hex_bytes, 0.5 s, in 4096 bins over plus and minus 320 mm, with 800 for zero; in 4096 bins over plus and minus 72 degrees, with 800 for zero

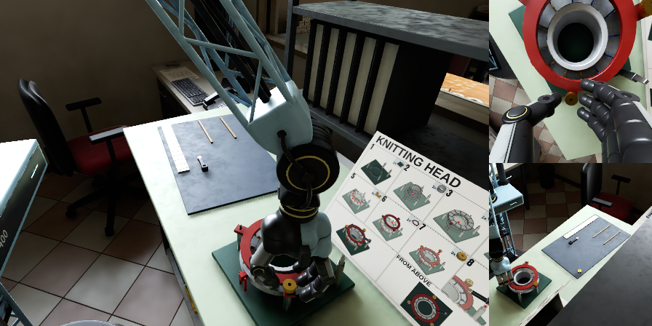R 85 508 349, 0 100 0, 100 0 8, 31, tips 0 -28 176, 30 25 178, 0 26 178, -30 25 178. Base. Camera 632, 0 57 82, 100 0 0

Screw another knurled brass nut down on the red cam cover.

7F87FF7FF7FA8011BACC8800800800800800800800800800800800800800800800
